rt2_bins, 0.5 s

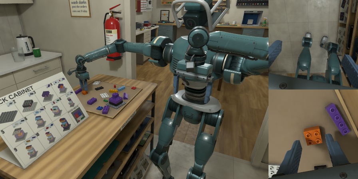R 300 -692 57, 0 0 -100, -9 -100 0, 44. L 393 140 302, 0 0 -100, 0 -100 0, 110. Base. Camera 989 372 613, -69 -58 -43, -64 77 -1

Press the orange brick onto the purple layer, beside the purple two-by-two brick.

0 128 128 107 128 128 127 152 128 128 128 128 128 128 0 128 128 128
